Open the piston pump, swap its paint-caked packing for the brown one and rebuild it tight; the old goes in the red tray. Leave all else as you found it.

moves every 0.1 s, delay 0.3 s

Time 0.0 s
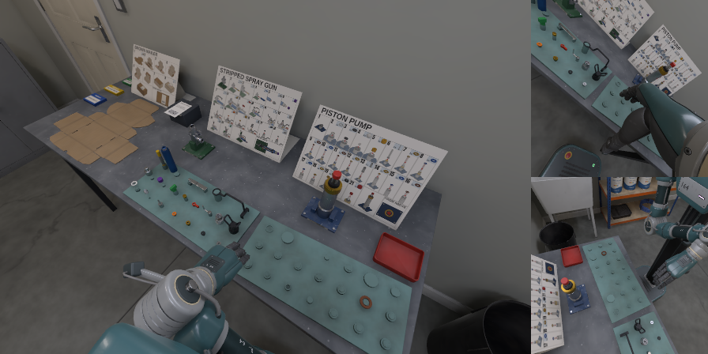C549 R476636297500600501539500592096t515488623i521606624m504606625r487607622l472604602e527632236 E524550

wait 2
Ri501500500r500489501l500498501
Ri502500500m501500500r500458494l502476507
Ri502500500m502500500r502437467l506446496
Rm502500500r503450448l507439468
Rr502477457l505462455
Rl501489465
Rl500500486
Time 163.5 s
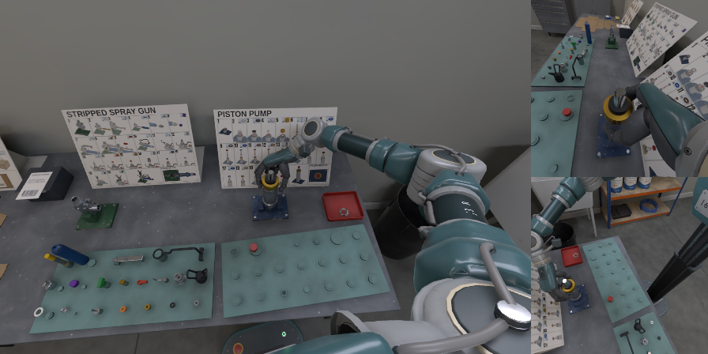C554 R505654355501588452400500498052t515514624i524580625m506580625r490541566l478539560e570585318 E485555

R497497495500441499500e408494502
R498497494501441499500e431494497
R499497493501441498500
R501498493501441498500
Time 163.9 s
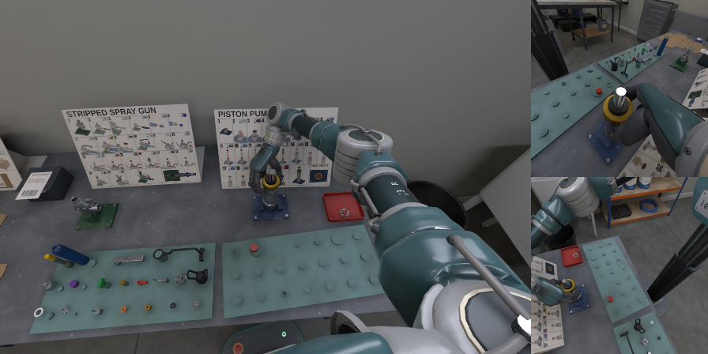C554 R504655354532588465428499431052t515514624i524580625m506580625r490541566l478539560e534583324 E485555

R501498494501442499500
R501499495501442500500e511485508
R502500495500442500500
R503499494500443499500
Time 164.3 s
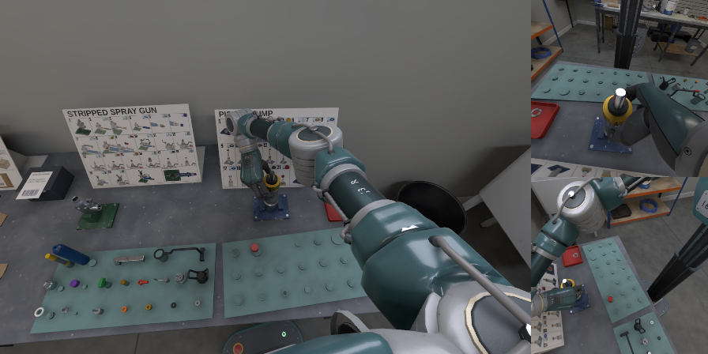C554 R505654354547588504506501400052t515514624i524580625m506580625r490541566l478539560e529580325 E485555

R503499495500444500500
R503499496500444500500e522477507
R503499497499449500500e520477506
R502499497499460500500
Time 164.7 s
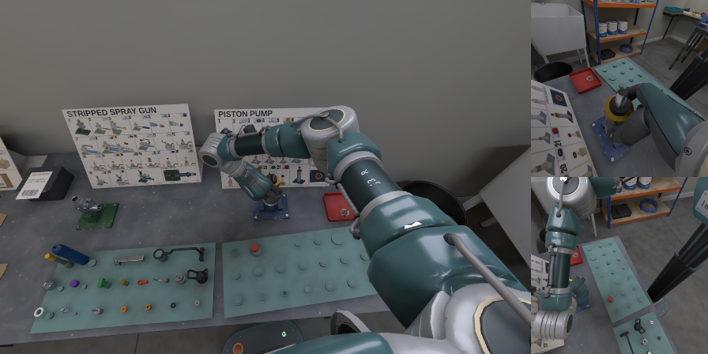C554 R505654354528588539580501440052t515514624i524580625m506580625r490541566l478539560e537572328 E485555

R501500498500474500500
R500500498
R499500498500498500500
hold
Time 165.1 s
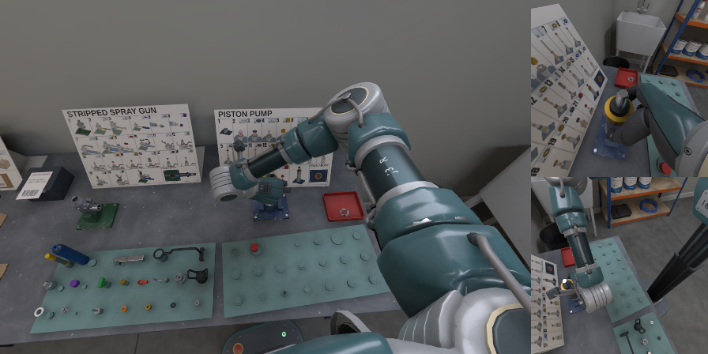C554 R505654354497588548600501504052t515514624i524580625m506580625r490541566l478539560e545564330 E485555

hold
Rt500505501i500495500m500495500
hold
Rt500505500i500495500m500495500
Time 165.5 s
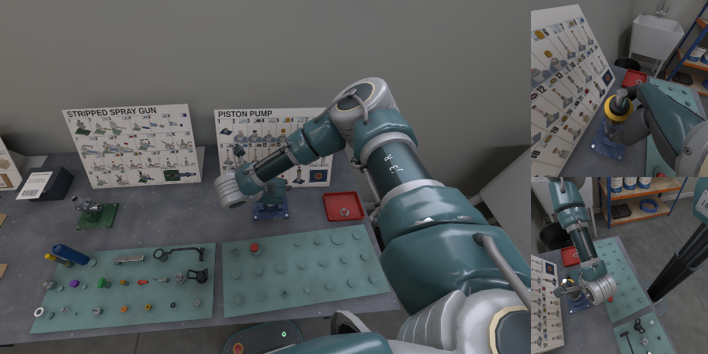C554 R505654354495588548600501509051t515514624i524580625m506580625r490541566l478539560e545564330 E485555

Rt500504500i499500500m500495500
R499499499t500504500i500501500m501500500
Rt500507499i500496499m500496499l500500499
Rt502524494i499487498m500488496r500500498l501501498
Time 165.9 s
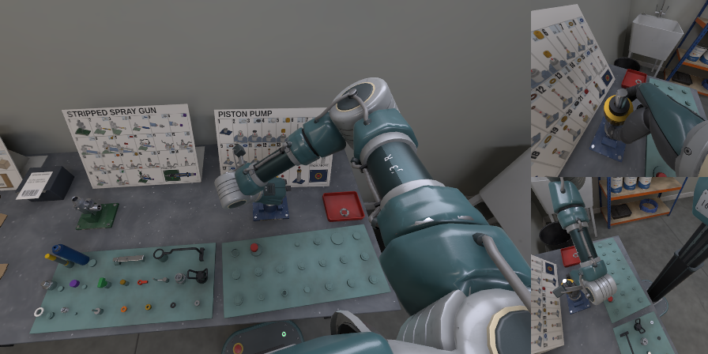C554 R505654354495588548600501509042t515519625i524576625m507576626r490541566l478539560e545564330 E485555

Rt504538486i498479495m499479493r500500497l501500497
R499499499500507500500t505542483i498477494m499478492r500500497l501501497
R498499499500519500500t505543482i498476493m499477491r500500497
R497499500501533499500r500500497l501500498
R496500501501547499500r500500497l500500498
R495500501500555499500r500500497l500500498
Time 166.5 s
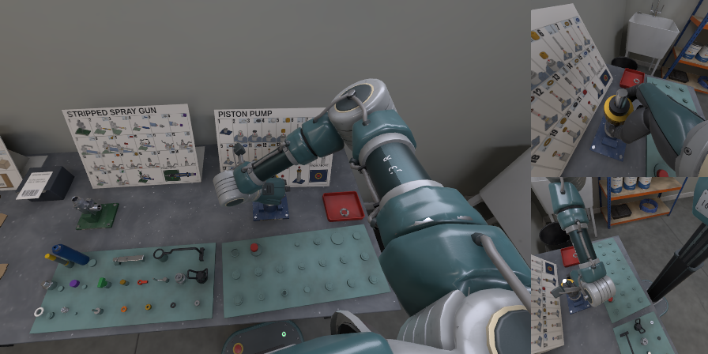C554 R505654354501588548600502496037t514522624i525574625m506574625r490541562l479540556e543565330 E485555

R496500502500557500500e474520493
R497500502501557500500r500501497l500501498
R498499503501557499500
R499500503500557499500
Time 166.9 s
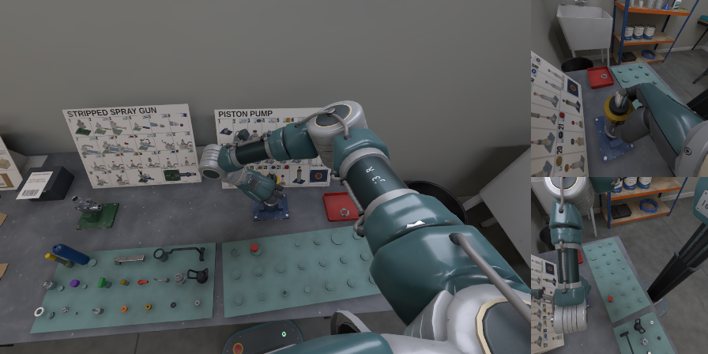C554 R505654354534588534569501428037t514522624i525574625m506574625r490540559l479540554e534574327 E485555

R500500503500557500500t507542481i496476493r499501499l500501498
R501500502501557500500
R502500502501557499500
R503500502501557499500m500479492r500501499e544503504
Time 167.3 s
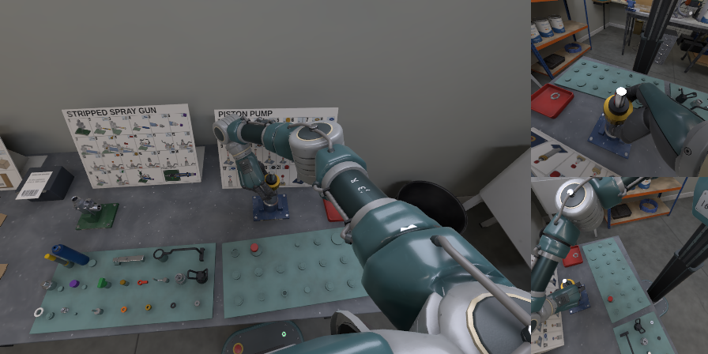C554 R505654354548588496491501400037t515522624i525574625m506574625r490542557l478541552e526581323 E485555

R504501501501557500500
R505501500502557500500
R505500500502557500500e590505481
R505500499501558499500e585501473
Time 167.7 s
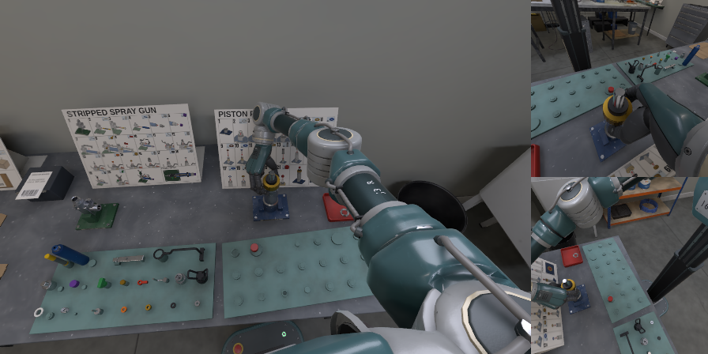C554 R505654355529587461419501441037t516521624i523573625m506573624r490543556l478542551e544583324 E485555

R505501498501558499500e579497466
R505500497502554500500e567493465
R504500496502546500500e550488471
R503500496501540499500e535483481
